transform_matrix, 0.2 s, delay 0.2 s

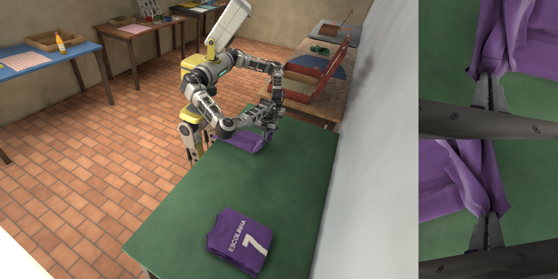R 449 -55 939, 15 0 -99, 99 0 15, 4. L 447 93 937, 15 0 -99, -99 0 -15, 4. Base. Camera 623 -1040 1752, -35 65 -67, 85 52 5
right matrix: 0.003 0.989 0.148 0.449 1.000 -0.004 0.002 -0.055 0.003 0.148 -0.989 0.939; gripper: 0.004
left matrix: 0.005 -0.989 0.146 0.447 -1.000 -0.005 0.004 0.093 -0.003 -0.146 -0.989 0.937; gripper: 0.004
base: 0.000 0.000 0.000

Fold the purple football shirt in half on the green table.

right matrix: 0.003 0.964 0.267 0.401 1.000 -0.002 -0.004 -0.055 -0.004 0.267 -0.964 0.975; gripper: 0.000
left matrix: 0.006 -0.964 0.265 0.399 -1.000 -0.003 0.010 0.093 -0.009 -0.265 -0.964 0.972; gripper: 0.000
